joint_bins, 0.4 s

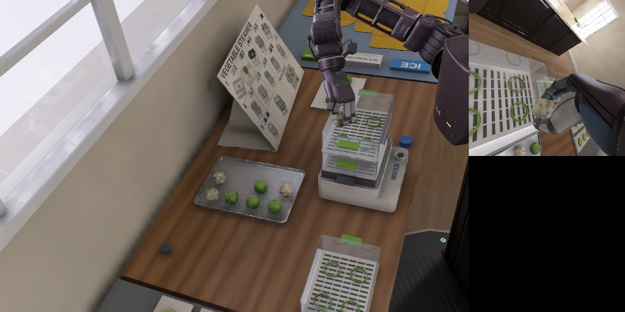R joints 117 43 -96 117 125 -56 -37, 387 -13 246, 17 3 -98, -23 97 -1, 31, tips 13 19 104, 20 63 105, 5 63 105, -8 36 47, -19 35 43. Torso joints 635. Base. Camera 672 945 1057, -1 -74 -67, -98 13 -13

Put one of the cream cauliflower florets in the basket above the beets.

119 130 123 136 117 138 128 52 128 128 128 128 128 128 128 128 128 128 128 128 128 128 128 128 128 128 128
